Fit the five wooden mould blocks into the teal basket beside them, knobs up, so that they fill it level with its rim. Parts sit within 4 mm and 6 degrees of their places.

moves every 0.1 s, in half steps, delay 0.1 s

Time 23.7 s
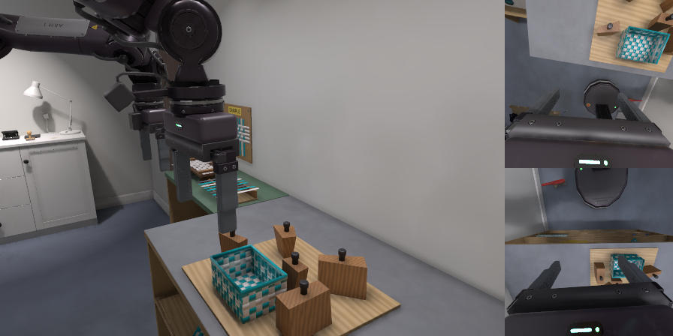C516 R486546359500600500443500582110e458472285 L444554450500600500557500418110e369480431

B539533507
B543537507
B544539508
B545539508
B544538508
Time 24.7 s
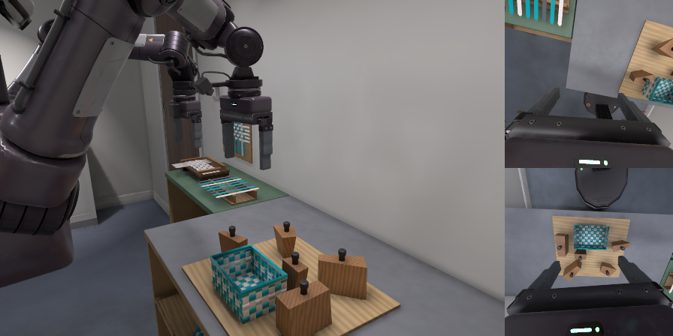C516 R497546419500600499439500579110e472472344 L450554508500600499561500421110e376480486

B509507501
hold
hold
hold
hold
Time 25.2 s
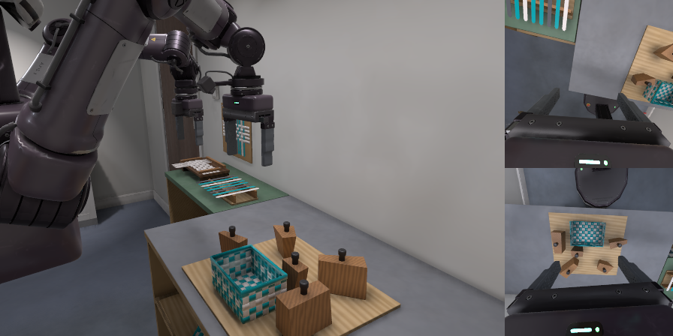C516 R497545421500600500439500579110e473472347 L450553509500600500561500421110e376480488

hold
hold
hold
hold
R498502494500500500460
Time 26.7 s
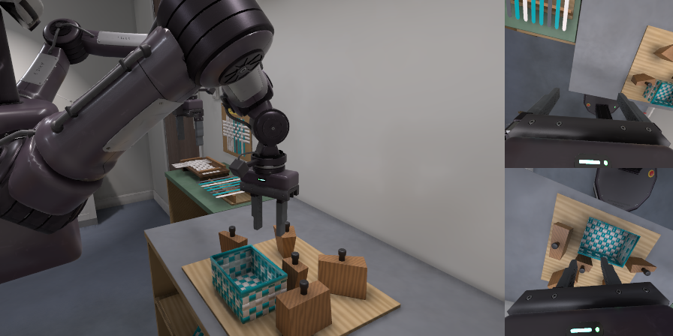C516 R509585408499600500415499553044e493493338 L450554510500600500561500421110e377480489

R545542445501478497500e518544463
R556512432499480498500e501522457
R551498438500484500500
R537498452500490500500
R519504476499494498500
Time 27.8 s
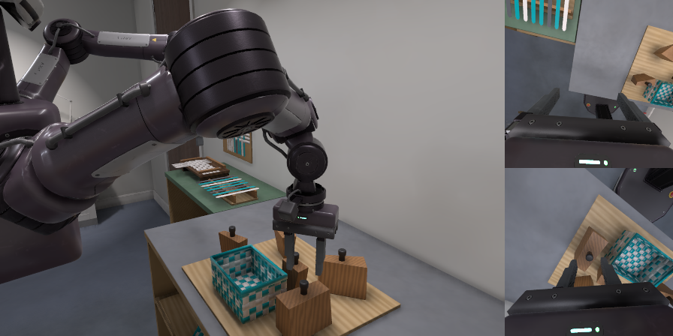C516 R523593392500600500407500537044e494502326 L450554510500600500561500421110e377480488

hold
R496498500
hold
R496496500
hold
R497498499
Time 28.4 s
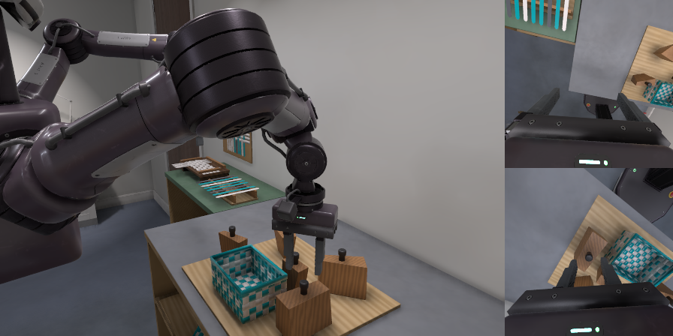C516 R523592392500600500407500537044e494501326 L450554510500600500561500421110e377480488

hold
R497514499500500500488
R496540501e518532508
R496552501e522542507
R500546500e516532509
R498530501e511524507
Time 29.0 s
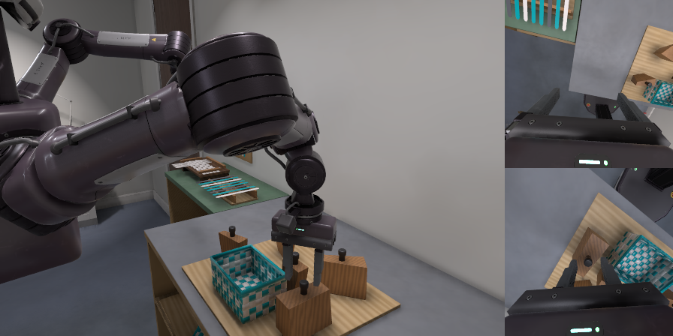C516 R523602392500600500407500537034e498508327 L450554510500600500561500421110e377480488

R496514501e508518504
R496504500500500500468e505512502
R497502499
hold
hold
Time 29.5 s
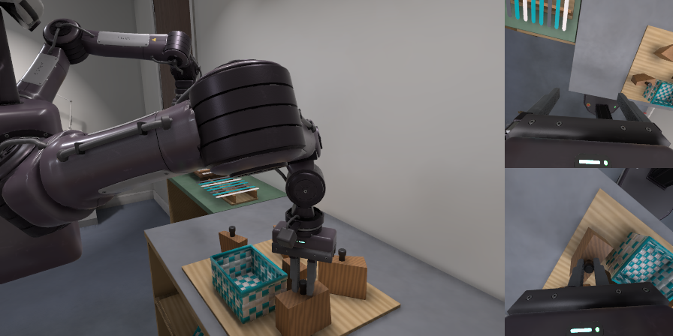C516 R522604392500600500407500537017e498511326 L450554510500600500561500421110e377480488

R497472499
R497442499500498500500
R498420501500488500500
R494416500500474500500
R493432503500448500500e489466511
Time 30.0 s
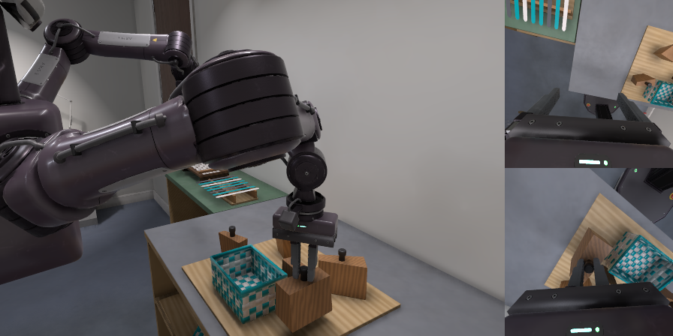C516 R523592392499600500405499531017e496507324 L450554510500600500561500421110e377480488

R491456505499426503500e492466518
R488470509499418503500
R485474510499418503500
R481478511501418504500
R479482512501418504500e496480518
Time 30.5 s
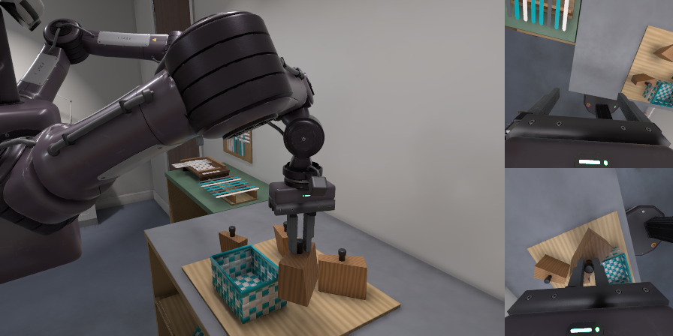C516 R519581395497600499411497455017e494501327 L450554510500600500561500421110e377480488

R479486512501416504500e496478523
R480490514501416504500e496480523
R478492515501418504500e498484522
R479494512502418506500e497484520
R477494513504418505500e495484521
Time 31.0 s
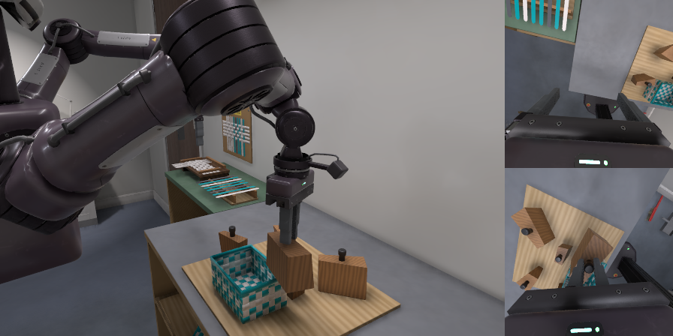C516 R514579399494600497471495405017e493495332 L450554510500600500561500421110e377480489

R478496515504418505500
R478496515504416505500
R478496515505416507500
R478496515505418507500e494484524
R476498515505418507500e493482526
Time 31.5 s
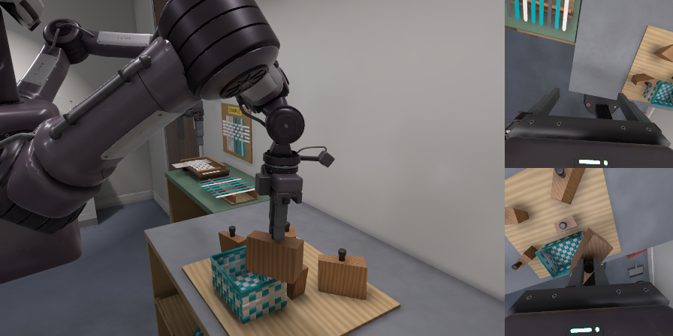C516 R509579403492600495548500412017e491492336 L450554510500600500561500421110e377480488

R472498517507418506500e493484526
R472496517507420506500e495484526
R476496515505430507500e495486526
R478498515504446505500e496490523 L497500499
R486504507503470503500
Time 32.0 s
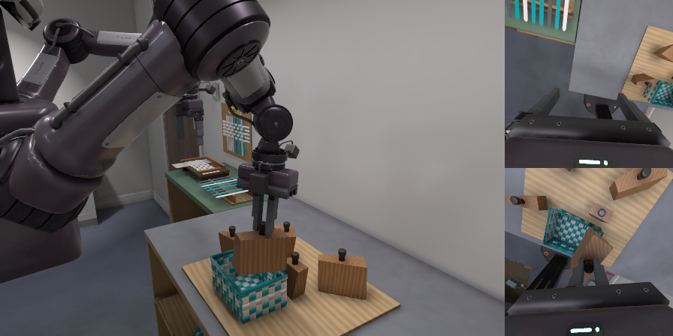C516 R503579407490599494591506459017e490488342 L450554510500600500561500421110e377480489

R494506502
R499504498
R499500498
hold
hold
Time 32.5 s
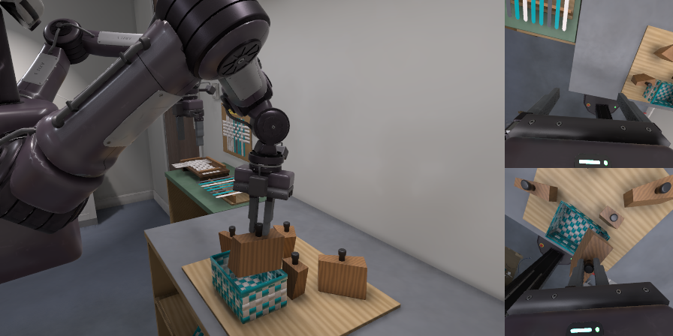C516 R502581408490599494594508466017e490488342 L450554510500600500561500421110e377480489

R498510501
R501520502e515518511
R505518502e517522511
R507510502502500499500e511516507
R499508498504500492500e506510493
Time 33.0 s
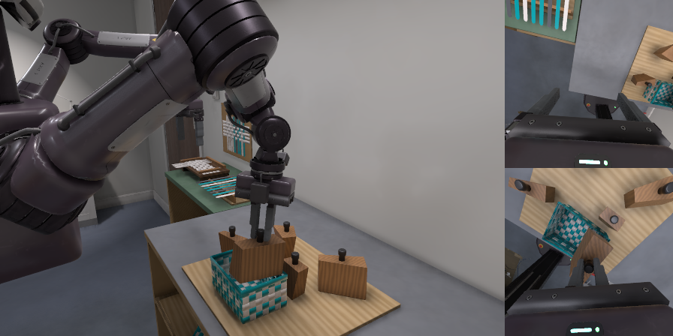C516 R503585409491599494594507466017e493492343 L450554510500600500561500421110e377480489

R490508495508500486500
R487514494508500486500
R489524493507500491500e511524485
R495544493e521538494
R499558492501500497500e523538504
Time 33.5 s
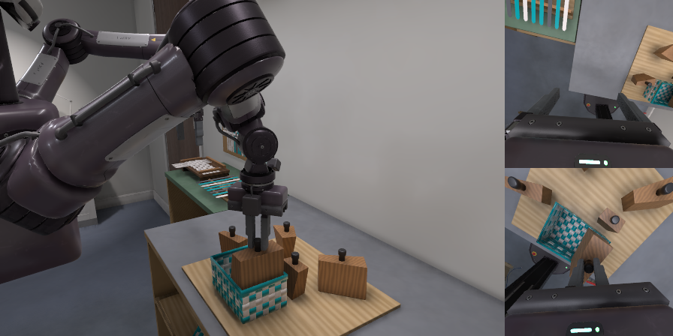C516 R501594407499600500594501467017e495497337 L450554510500600500561500421110e377480488

R502554493e522538507
R500544494500500500500e518538504
R500528494e512526504
R499514496
R497504499
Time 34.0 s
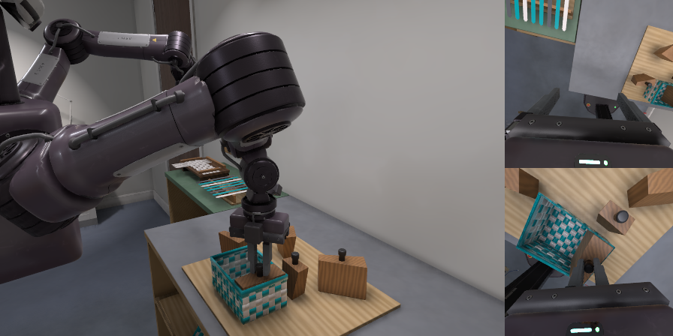C516 R502603406500600500594500467017e499505337 L450554510500600500561500421110e377480489

R497500499
hold
hold
R497500499500500500510
hold
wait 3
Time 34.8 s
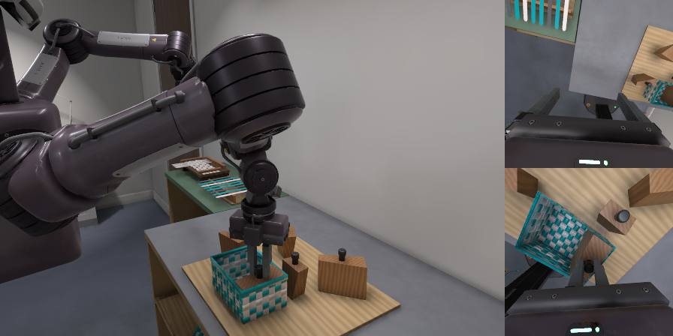C516 R502603406500600500594500467023e499505337 L450554510500600500561500421110e377480489

hold
hold
hold
R497474499
R500448500500500500517
R512432504
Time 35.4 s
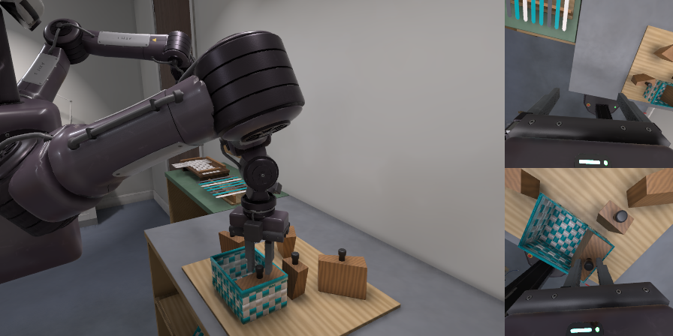C516 R502598406500600500594500467027e498503336 L450554510500600500561500421110e377480489

R529432510
R556456519
R579484528e502488546
R588498531e504494556
R588500531e505500560
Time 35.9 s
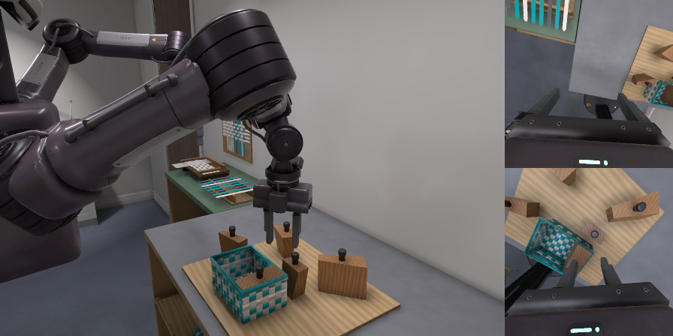C516 R519589412499600500594501467044e497499343 L450554510500600500561500421110e377480489

R588500529e505506564
R586498530e503510571
R584498530e502516578
R581500529e499520582
R561506520
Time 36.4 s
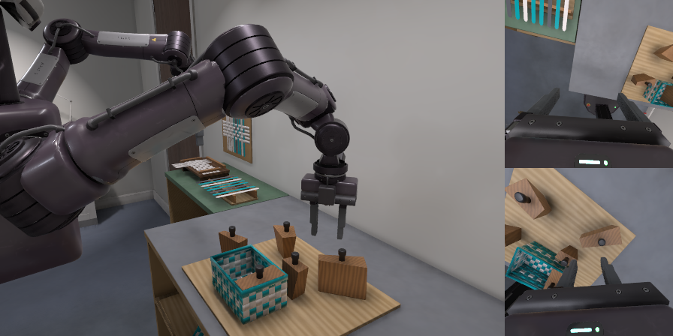C516 R543589421499600500594501467044e498502362 L450554510500600500561500421110e376480489

R536512510
R514512503501500497500
R502510499
R499506496
R497502497
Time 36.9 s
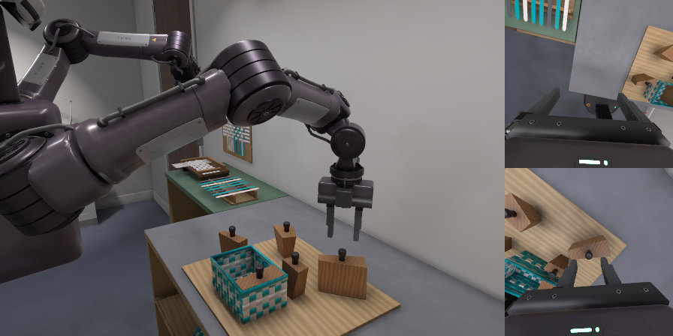C516 R548592422500600500594500467044e498505367 L450554510500600500561500421110e376480489

hold
hold
R497528499500500500488
R497554499e514544510
R497556499
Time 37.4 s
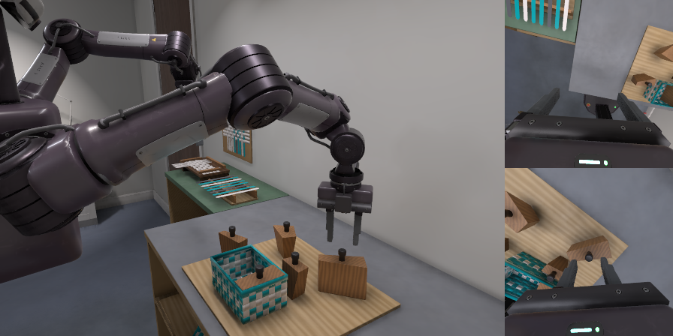C516 R548598423500600500594500467044e500509367 L450554510500600500561500421110e376480489

R499540498
R497522499
R497508497500500500468
R497502497
hold
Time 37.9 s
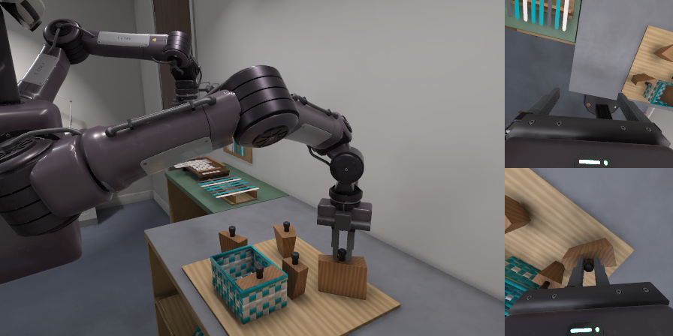C516 R548604422500600500594500467017e501513367 L450554510500600500561500421110e376480488

R497502499
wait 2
R497474499500498500500
R496442500500494500500
R492412501500488500500
R482396498499482503500
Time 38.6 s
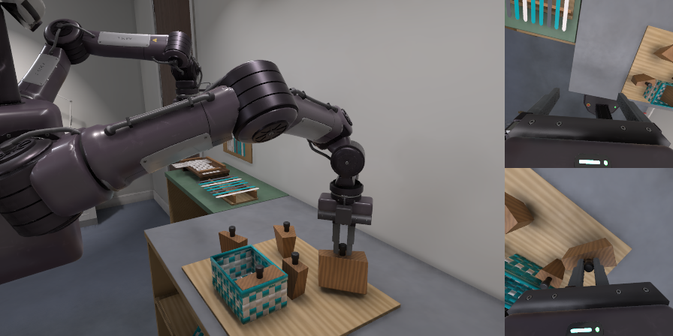C516 R548594423499600500596501472017e499507367 L450554510500600500561500421110e376480488

R468394501497478503500
R452406503498476505500
R427440506498472505500
R405472508498470505500e482464481
R394490508498472505500e484466480
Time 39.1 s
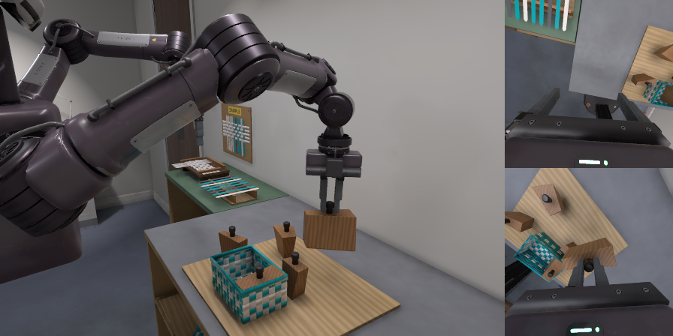C516 R532574424496600497600504496017e493494364 L450554510500600500561500421110e376480488

R392494508498472507500e487476483
R392498508500472506500e493486488
R392500508500472506500e495492491
R393504510500474506500e497496499
R397510509500478506500e500500504
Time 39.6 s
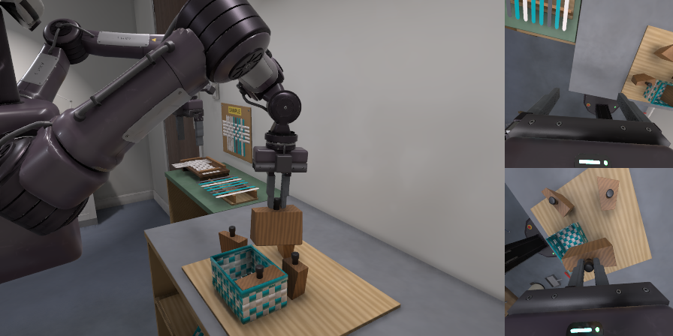C516 R503574427492600495597509522017e491489358 L450554510500600500561500421110e377480488

R417520506500484504500
R442526505500488504500
R469522503
R491516499
hold
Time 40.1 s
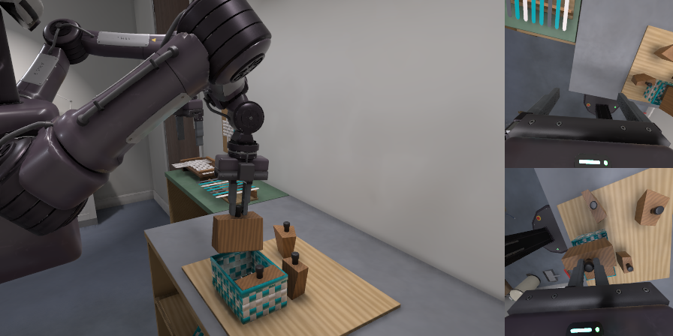C516 R490580429490599493594512531017e492491360 L450554510500600500561500421110e377480488

R499500498
hold
hold
R499508498
R501520497
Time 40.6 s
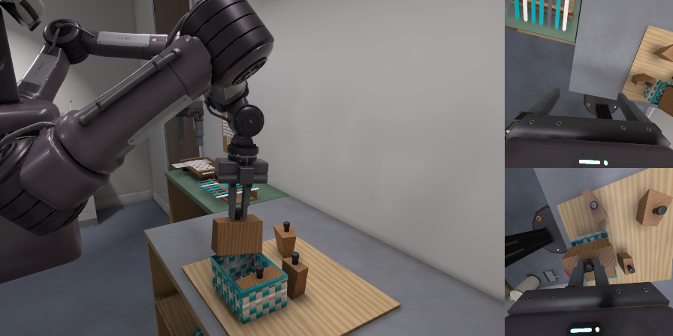C516 R490582429489599493594512531017e492492360 L450554510500600500561500421110e377480488

R504518499
R504510500499500498500
R500508500504498492500
R492510496508498486500
R487514494510500486500
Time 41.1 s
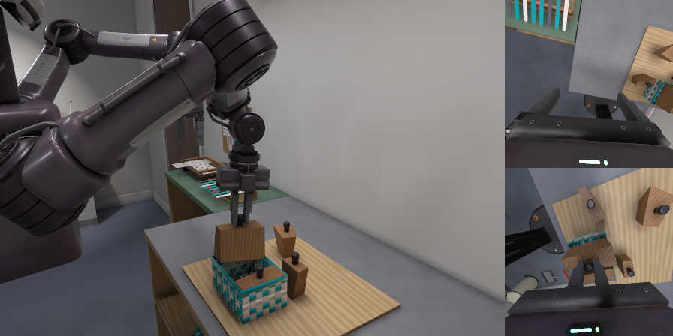C516 R490586429495600496594506532017e493493359 L450554510500600500561500421110e377480489

R489524493507500489500
R492544496
R494558500
R493556505500500500500
R495544504
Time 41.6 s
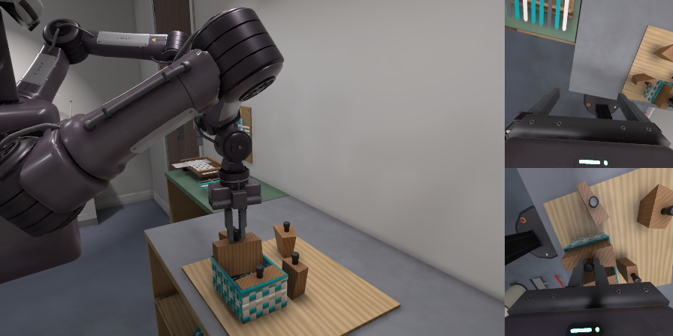C516 R488597428500600498595501532017e496499361 L450554510500600500561500421110e377480488

R496528501
R496516500
R497506499
hold
hold
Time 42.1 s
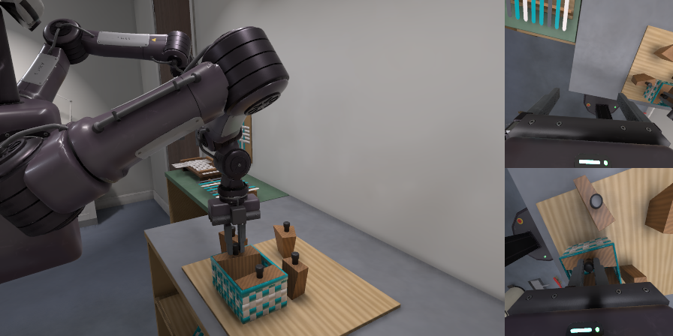C516 R488603429500600499595500532017e497501363 L450554510500600500561500421110e377480489

R499500498500500500510
hold
hold
hold
hold
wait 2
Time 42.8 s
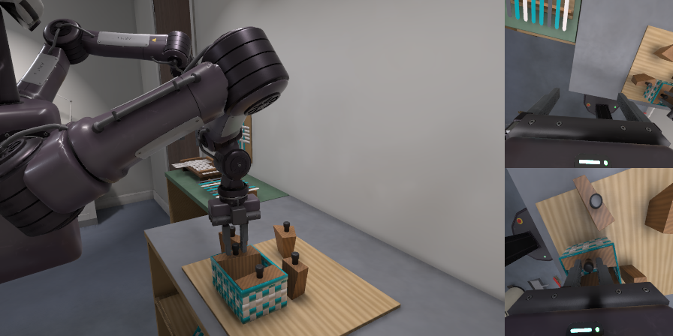C516 R488604429500600499595500532027e497501363 L450554510500600500561500421110e377480489

hold
hold
hold
R499498496
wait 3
R500476500500502500500e493484498
R498450505502506499517
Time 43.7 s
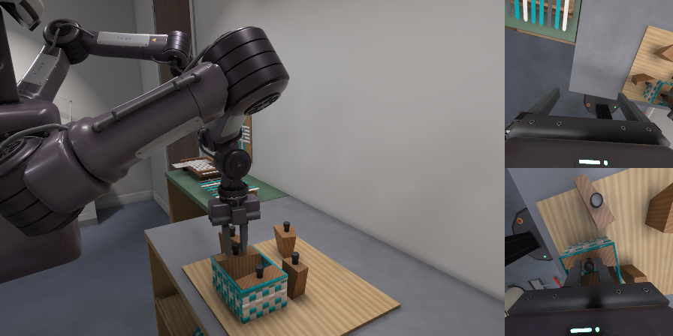C516 R488602429500600499595501532027e497500363 L450554510500600500561500421110e377480489

R492440531502514499500
R488446560500522500500
R486468582500526500500
R485488591500526500500
R486498578502520499500
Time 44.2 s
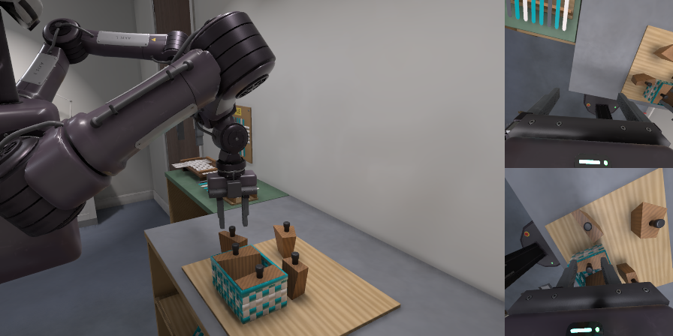C516 R486591444500600499599500515044e491497375 L450554510500600500561500421110e377480489

R489500555502512499500
R493502528502506499500
R498508505
hold
hold
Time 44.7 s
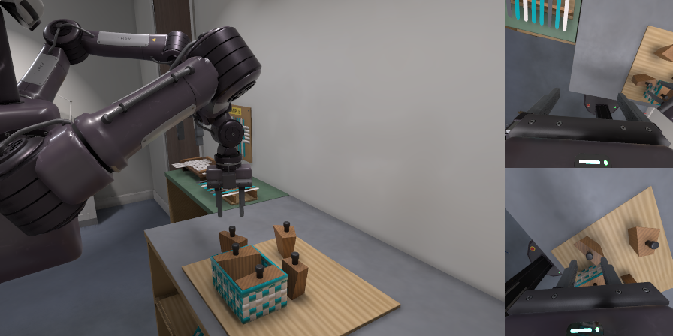C516 R484592454500600500600500506044e489499383 L450554510500600500561500421110e376480489

hold
hold
R499528498500500500488
R499554498
R501556497
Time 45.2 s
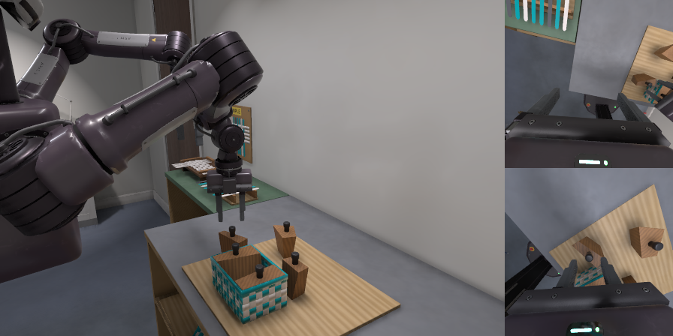C516 R484600454500600500600500506032e490502384 L450554510500600500561500421110e376480489

R501542497
R499524496
R497508497500500500468
hold
R499500498
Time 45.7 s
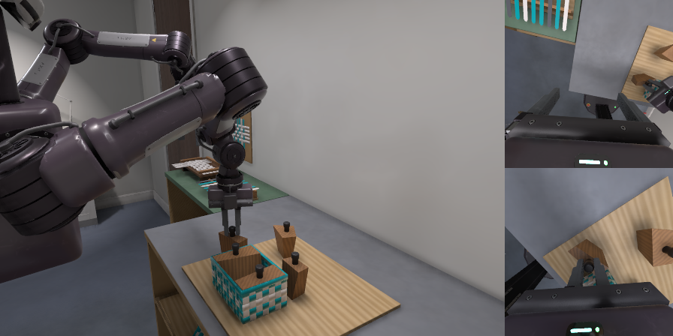C516 R484605454500600500600500506017e491506385 L450554510500600500561500421110e376480489

hold
hold
hold
hold
R499478498
R499450496502502499500e490472491
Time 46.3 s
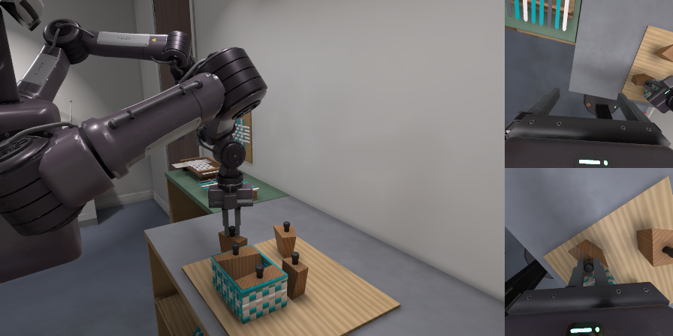C516 R484602455500600500600500506017e491505385 L450554510500600500561500421110e377480489

R500422494502506499500
R500408487500508500500
R500404478498510501500
R501412468500510500500e485450465
R503434445500512500500e490452446
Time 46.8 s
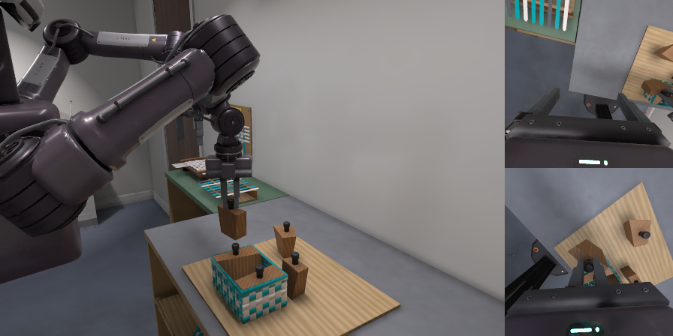C516 R484580450500600500600500499017e487492377 L450554510500600500561500421110e377480488

R505456423500514500500e503468428
R506478408500512500500
R506492402498512501500
R506500402498512501500
R505502406498510501500e505502417
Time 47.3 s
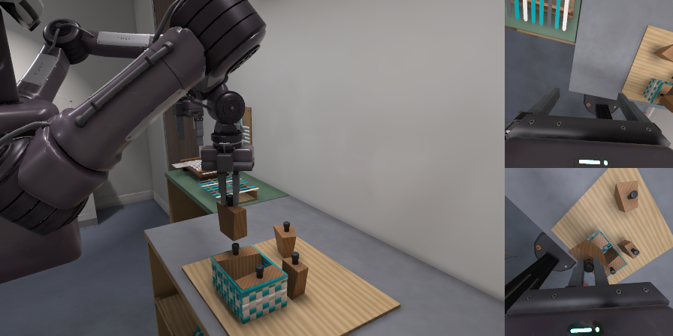C516 R486574426500600500599500487017e491489353 L450554510500600500561500421110e377480489

R505504421500506500500e493492430
R502506442500504500500e494496451
R500510470
R499512492
R500506500
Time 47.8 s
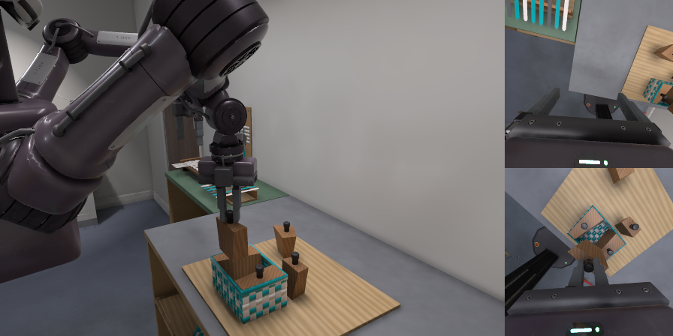C516 R487577414500600500599500483017e490488341 L450554510500600500561500421110e377480489

hold
hold
hold
hold
R497524499
